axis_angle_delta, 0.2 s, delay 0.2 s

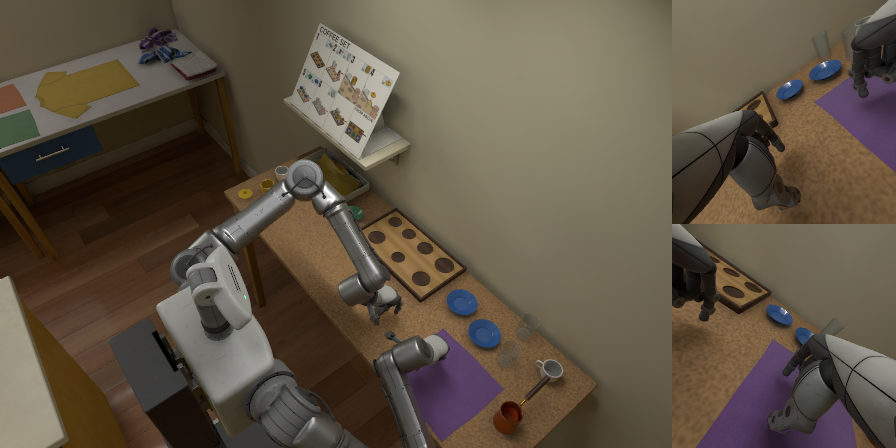R 527 -253 48, 1 7 -100, 100 -1 0, 38, tips 12 13 134, 16 87 136, 7 47 80, -11 44 71. L 533 -78 48, 0 -6 -100, -100 5 0, 38, tips 12 -14 134, 16 -88 135, 7 -47 80, -11 -43 71. Base. Camera -74 -628 1360, 41 54 -74, 79 -61 -1

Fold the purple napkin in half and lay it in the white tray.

right position: 0.0 0.1 0.0; gripper: 3.8; thumb: 0.1 0.0 0.0; index: 0.0 0.0 0.0; ring: 0.0 0.0 0.0
left position: 0.0 0.0 0.0; gripper: 3.8; thumb: 0.0 0.0 0.0; index: 0.0 0.0 0.0; middle: 0.0 0.0 0.0; ring: 0.0 0.0 0.0
base: 0.0 -9.1 0.0
